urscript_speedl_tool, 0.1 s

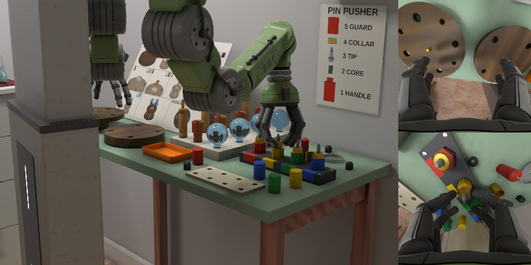R 203 375 1354, 3 99 -15, 98 0 22, 27, tips 18 -22 147, 18 22 147, -18 21 146, -18 -21 146. L -283 339 1710, 0 100 0, 77 0 -64, 126, tips 18 74 147, 18 -74 147, -18 -74 147, -18 74 147. Base. Camera 448, 0 25 97, 100 0 0

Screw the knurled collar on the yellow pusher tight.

speedl(in_tool([0.006, 0.034, -0.003, -0.28, 0.00, -1.92]), a=5) # right
rq_move(200) # right
set_thumb([0.000, 0.000, 0.000]) # right
set_index([0.000, 0.000, 0.000]) # right
set_middle([0.000, 0.011, 0.010]) # right
set_ring([0.000, 0.000, 0.000]) # right
speedl(in_tool([0.000, 0.000, 0.000, 0.00, 0.00, 0.00]), a=5) # left
rq_move(0) # left
set_thumb([0.000, 0.000, 0.000]) # left
set_index([0.000, 0.000, 0.000]) # left
set_middle([0.000, 0.000, 0.000]) # left
set_ring([0.000, 0.000, 0.000]) # left
set_base([0.000, 0.000, 0.00])
